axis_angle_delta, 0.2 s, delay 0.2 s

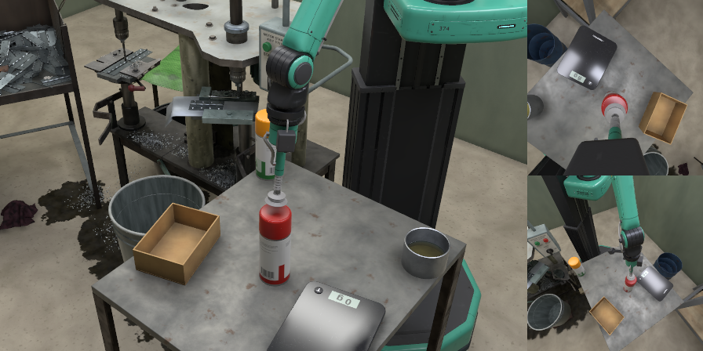R 402 -404 198, 14 -9 -99, 0 -100 9, 0. Camera 1395 -525 1003, -80 8 -60, 10 100 0

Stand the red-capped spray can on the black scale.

position: 0.2 0.0 -2.7; rotation: -0.70 -0.69 -0.20 0.2
